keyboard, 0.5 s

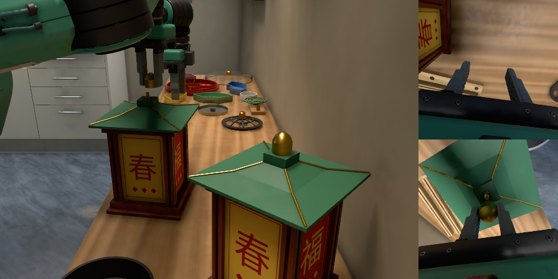R -131 179 833, -1 100 0, -91 0 42, 28. L -86 253 1026, 0 100 0, 17 0 99, 60. Base. Camera 472, 0 36 93, 100 0 0

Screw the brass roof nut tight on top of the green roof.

R> a4 f4 s11 x5
